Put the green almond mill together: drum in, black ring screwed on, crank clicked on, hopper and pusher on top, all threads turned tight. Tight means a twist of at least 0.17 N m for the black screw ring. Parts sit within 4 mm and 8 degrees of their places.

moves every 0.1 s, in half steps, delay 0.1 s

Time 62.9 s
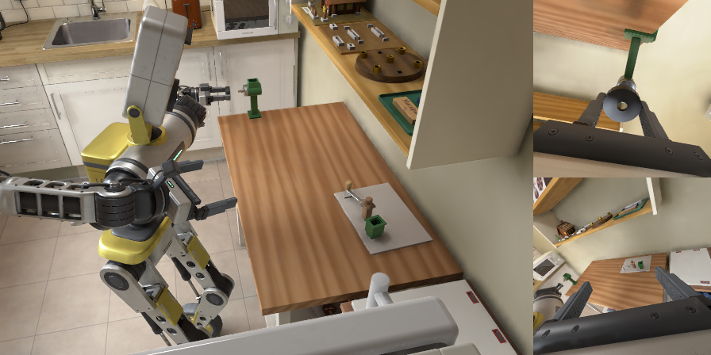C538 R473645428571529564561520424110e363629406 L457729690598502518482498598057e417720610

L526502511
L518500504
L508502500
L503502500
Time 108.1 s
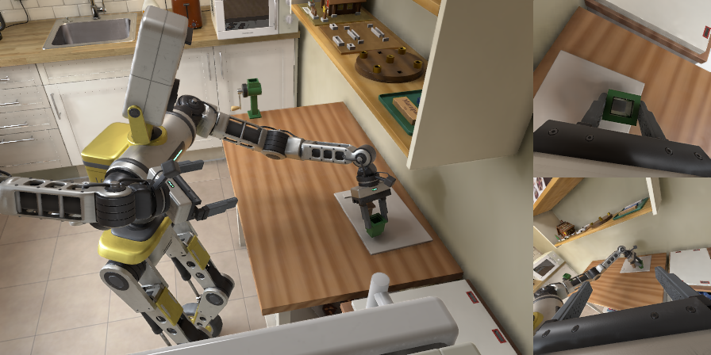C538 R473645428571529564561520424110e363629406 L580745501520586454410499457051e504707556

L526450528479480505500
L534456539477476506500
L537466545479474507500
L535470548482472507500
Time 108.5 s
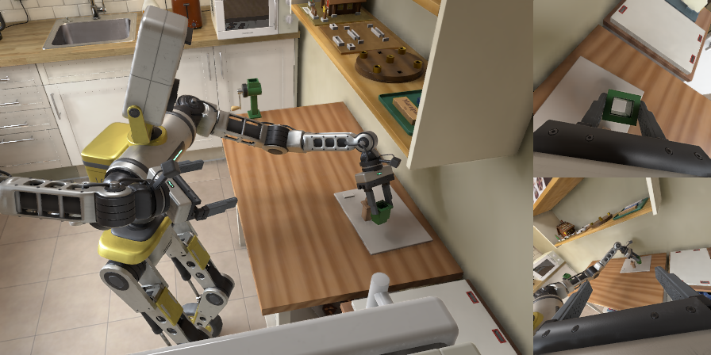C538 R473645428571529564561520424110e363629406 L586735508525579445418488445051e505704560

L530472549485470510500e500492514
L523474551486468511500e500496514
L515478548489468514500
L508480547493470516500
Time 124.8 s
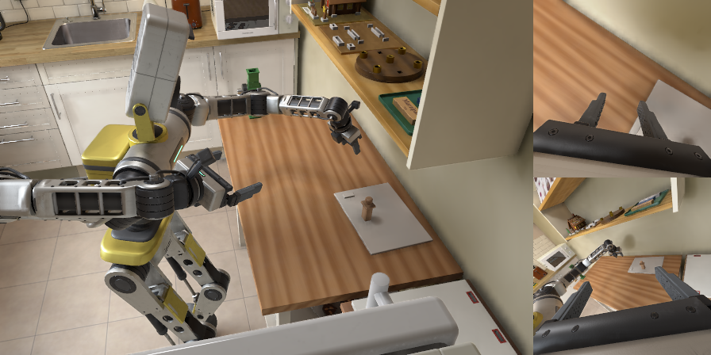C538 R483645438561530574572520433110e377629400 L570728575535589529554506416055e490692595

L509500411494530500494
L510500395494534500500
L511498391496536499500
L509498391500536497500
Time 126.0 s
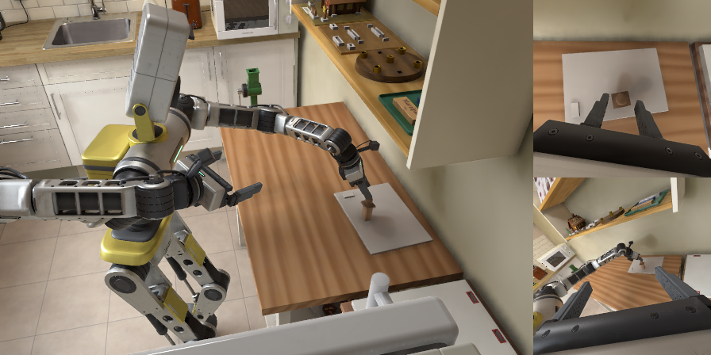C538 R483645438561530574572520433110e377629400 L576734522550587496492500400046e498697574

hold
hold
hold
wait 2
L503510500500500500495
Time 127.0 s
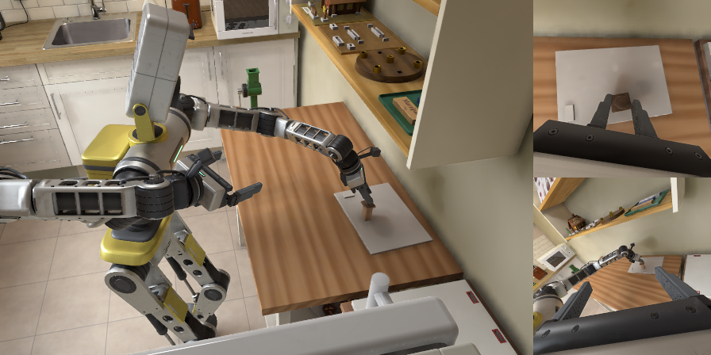C538 R483645438561530574572520433110e377629400 L577739522550587497494500400032e498699572

L504518499
L504510499
hold
hold
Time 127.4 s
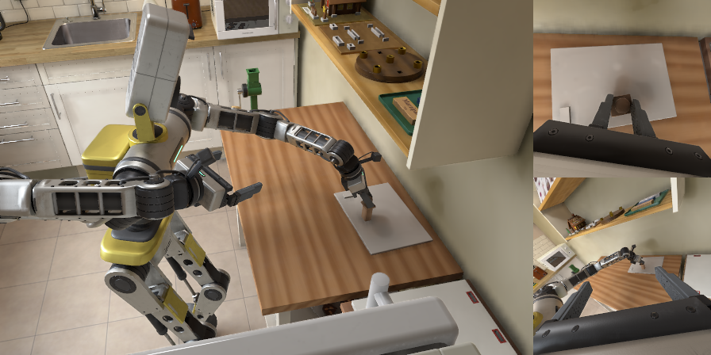C538 R483645438561529574572520433110e377629400 L578742522550587497494500400032e498699572

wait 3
L500502503
hold
hold
L500502500500500500500
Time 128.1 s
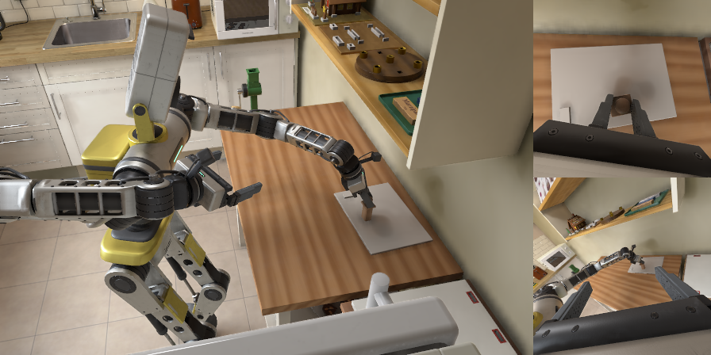C538 R483645438561529574572520433110e377629400 L578742522550587497494500400032e498699572

hold
L501502501500500500480
hold
hold
hold
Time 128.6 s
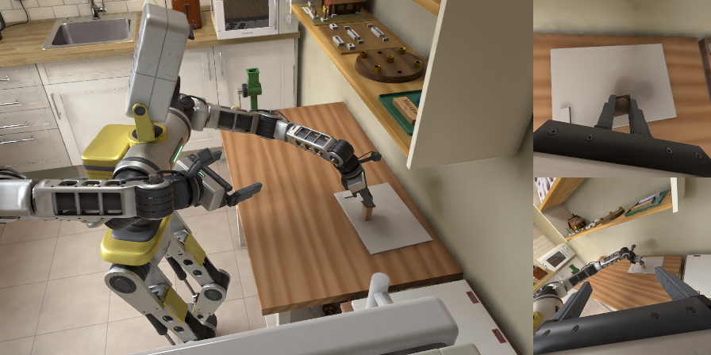C538 R483645438561529574572520433110e377629400 L578742522550587497494500400022e498699572

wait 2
L500488500
L500472503
L496448513500494494500
L490434530503488489500
L485430555505478486500
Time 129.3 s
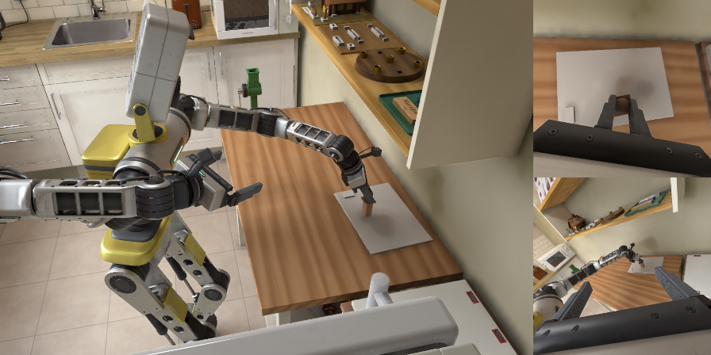C538 R483645438561529574572520433110e377629400 L578735524552585499497500400022e498696576

L478434574505472486500
L476440580504470487500
L478446577503472489500
L484456562500478492500
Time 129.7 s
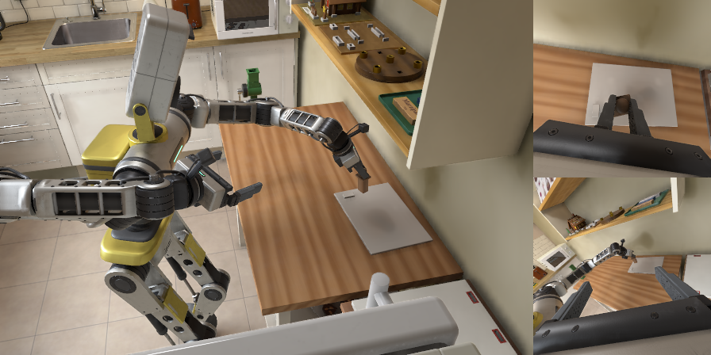C538 R483645438561529574572520433110e377629400 L573721540560579513517503401022e494693587

L488470544500484494500
L495486523
L499496507
L500500500500498500500
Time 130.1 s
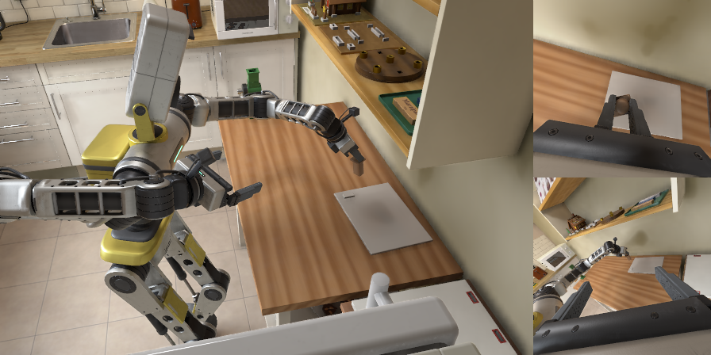C538 R483645438561529574572520433110e377629400 L571715548561577518526502404022e493692591

L500500500
hold
B500500501
B500500507
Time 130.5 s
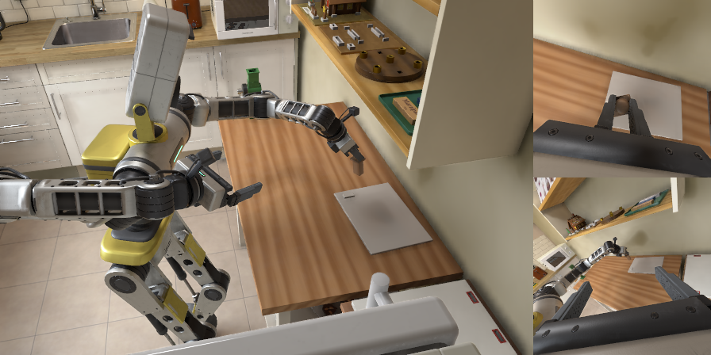C538 R483645438561530574572520433110e378629400 L571715548561577519527502404022e493692591

B500500519
R501500501 B500500533
L500500503 B500500545
B500500555
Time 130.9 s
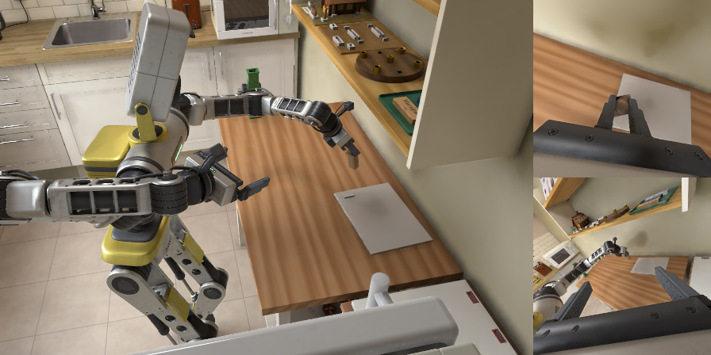C538 R489645445554530579577520440110e387629398 L566715562559577525536502407022e484692598

L499500501 B500500564
L499500501 B500500570
R500500503 B500500574
L499500501 B500500574
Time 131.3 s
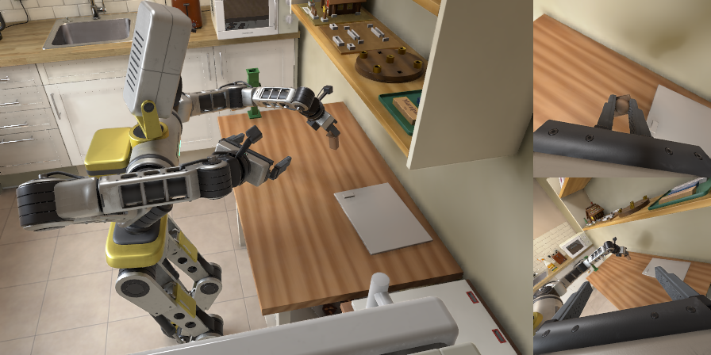C538 R499645463536530588588520457110e409629396 L550715594553577536554502416022e463692612

B500500573
B500500568
B500500561
L501500499 B500500552
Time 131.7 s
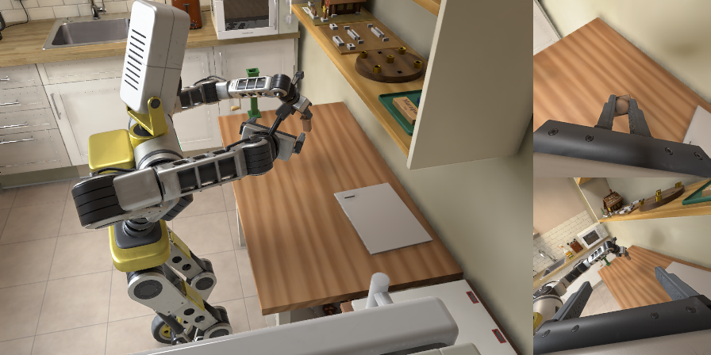C538 R505645483517530594595520476110e431629398 L528715621544577546570502429022e439692621

R500500497 B500500542
L501500499 B500500529
L501498499 B500500515
R500500497 L503498497
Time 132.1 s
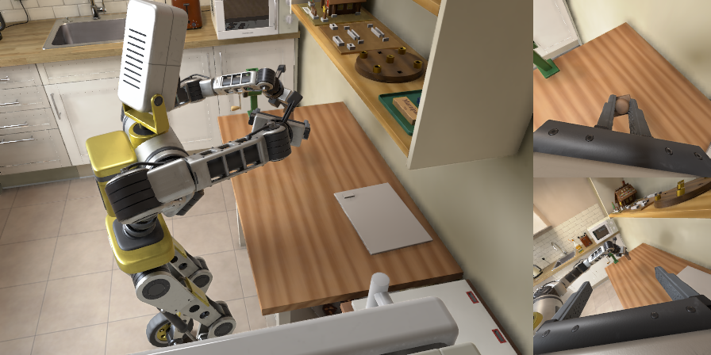C538 R506645492508530595597520485110e441629401 L517715632540577550577502436022e428692623

hold
hold
L500500500
hold
hold
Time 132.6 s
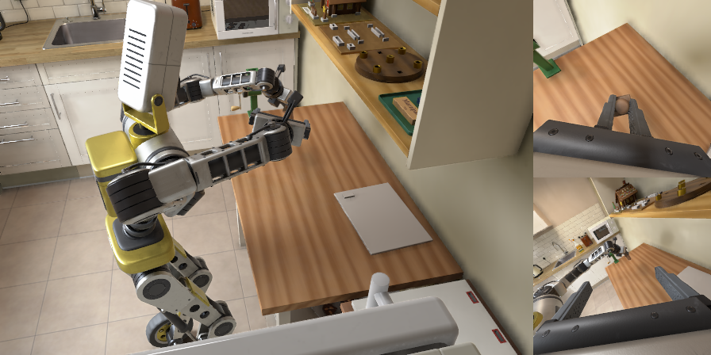C538 R506645492508530595597520485110e441629400 L517715631539577550577502436022e429692623

L487490510501494499500
L472478523503488497500
L455464537503482494500
L445456547504478493500
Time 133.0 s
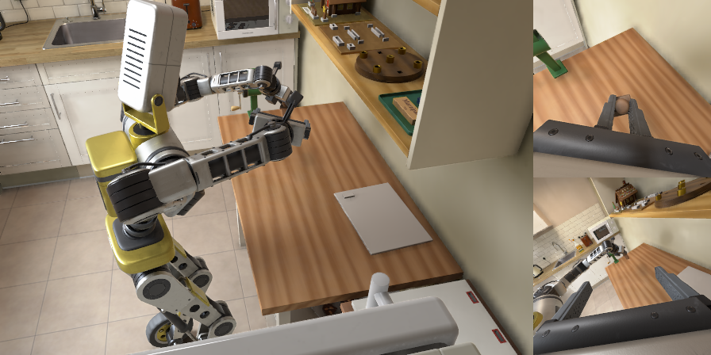C538 R506645492508530595597520485110e441629400 L512711636537575554582501442022e425690625

L438450555506474491500
L436446560506474491500
L436446563506476491500
L437446564506476491500
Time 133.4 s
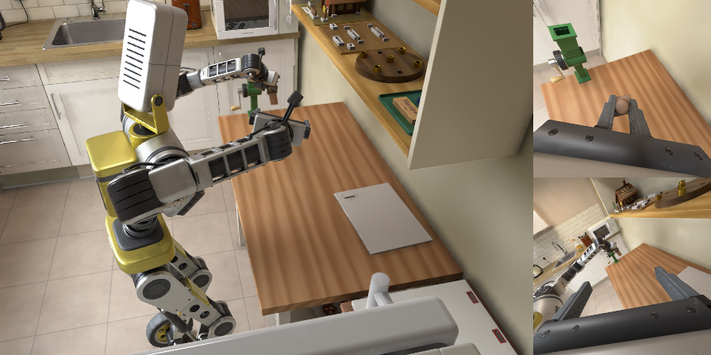C538 R506645492508529595597520485110e441629400 L498699648531571564591497459022e415687629

L439446566507478493500
L441446569507482493500
L444450571507484493500
L451454573504486493500
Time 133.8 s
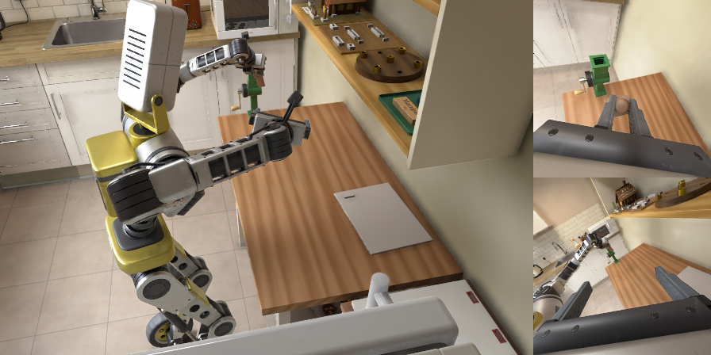C538 R506645492508529595597520485110e441629400 L485688663525566571596494472022e406682632

L464470568503488494500
L478488563503492497500
L488500547
L495502528
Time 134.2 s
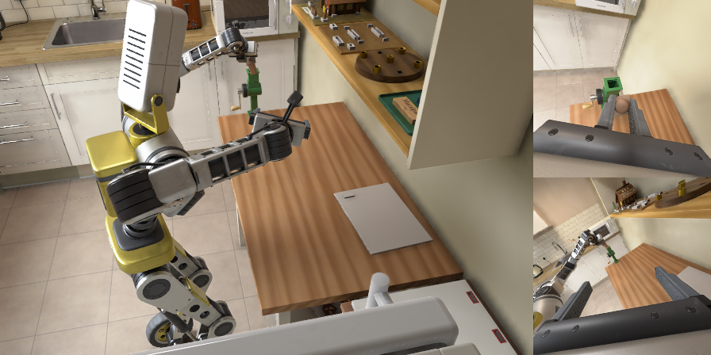C538 R506645492508530595597520485110e441629400 L479684676522564573597492478022e403681632

L499502513501500499500
L500502506
hold
hold
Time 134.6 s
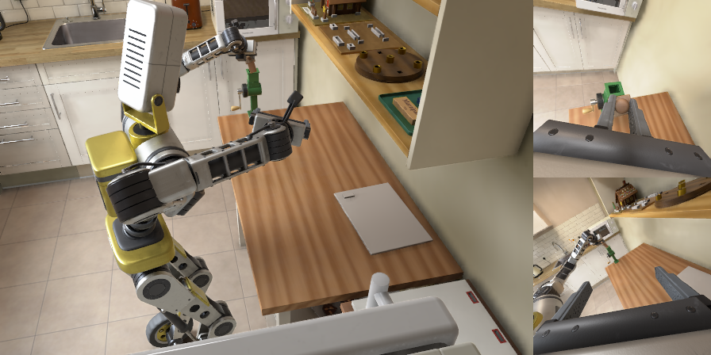C538 R506645492508530595597520485110e441629400 L479685678523564574597491478022e402681632

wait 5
L501500499
hold
hold
hold
L500500514
L500502531
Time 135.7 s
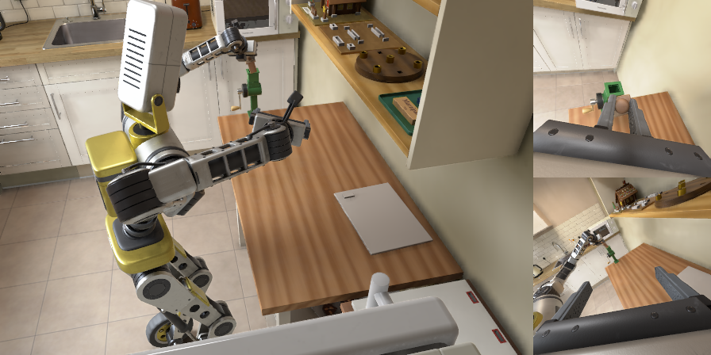C538 R506645492508530595597520485110e441629400 L479685678523564574597491478022e402681632

L498504548
L496506555
L496508550
L498510537
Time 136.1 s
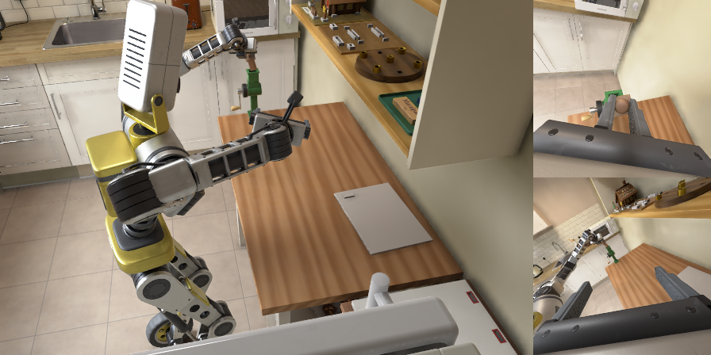C538 R506645492508530595597520485110e441629400 L479686689523564573597491478022e403681632

L500514520
L500518506
L500518500
L499514499499500501500
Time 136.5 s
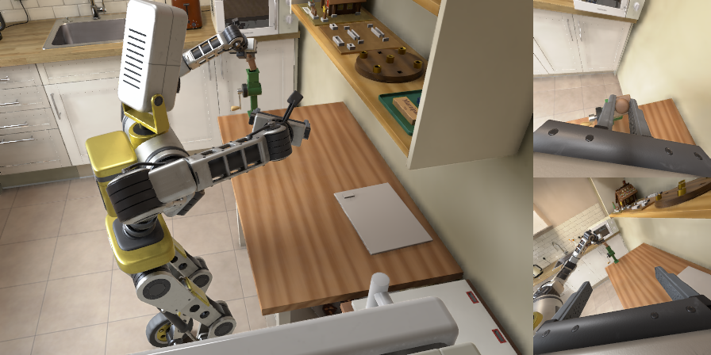C538 R506645492508530595597520485110e441629400 L479689692523564574597491478022e403682632

L499508499493500504500
L499504501485500507500
L503504508478500512500
L509506514472500514500
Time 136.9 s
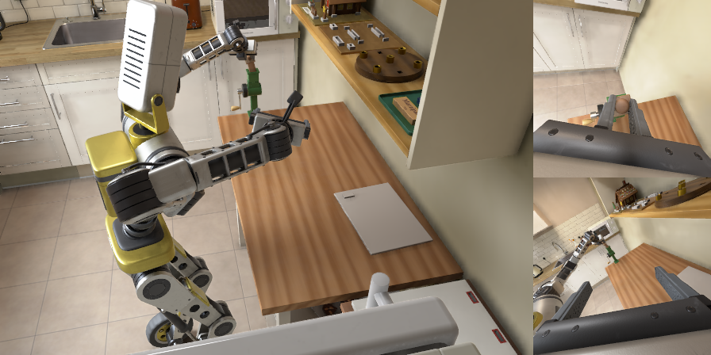C538 R506645492508530595597520485110e441629400 L478691693520570568597493478022e407680632

L512512517472500514500
L512514517476500513500
L506510511486500509500
hold
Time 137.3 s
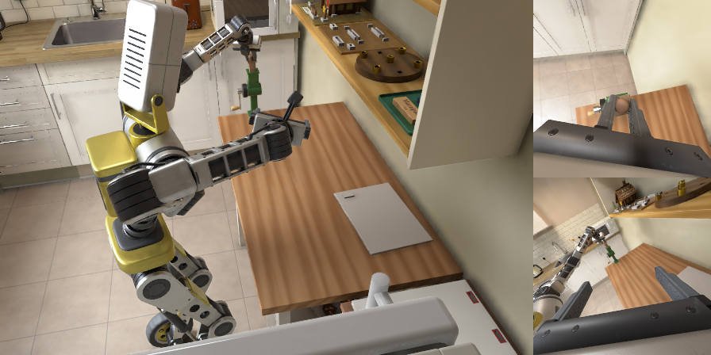C538 R506645492508530595597520485110e441629400 L481693696512584553598499479022e420674628

hold
hold
L501506504497500500500
L503514506493500502500
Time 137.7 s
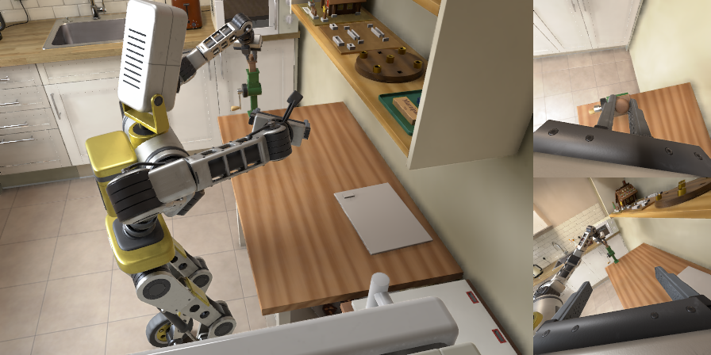C538 R506645492508530595597520485110e441629400 L481694697512584553598500479022e421674628

L504524504492500503500
L501534504494498503500
L503536503
L501532501
